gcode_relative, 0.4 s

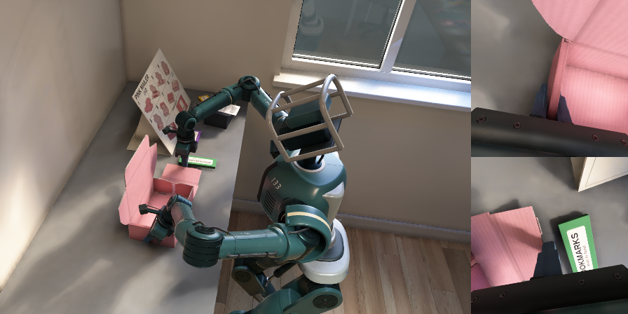R 452 -270 879, 0 0 -100, -12 -99 0, 0. L 510 113 873, 51 -5 -86, -11 -99 0, 9. Base. Camera 245 1042 2031, 1 -77 -64, -99 -8 9

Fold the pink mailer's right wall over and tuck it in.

T1 G91 G1 X3.5 Y22.7 Z32.0 A1.1 B0.1 C0.3 S0.4
T2 G91 G1 X0.0 Y0.0 Z0.0 A0.0 B0.0 C0.0 S8.3
